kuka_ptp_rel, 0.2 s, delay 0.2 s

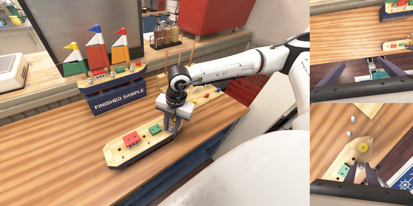R joints 99 64 -112 123 -94 76 -61, 370 -271 82, 0 0 -100, -87 -50 0, 32. L joints 151 30 -123 64 134 -115 28, 433 270 516, 0 0 -100, 0 -100 0, 128. Torso joints 363. Base. Head -32 44. Camera 139 -44 546, 61 -38 -69, -53 -85 0

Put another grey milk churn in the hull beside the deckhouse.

R: PTP_REL {A1 0.92, A2 0.32, A3 0.77, A4 0.35, A5 1.12, A6 1.18, A7 -0.18}
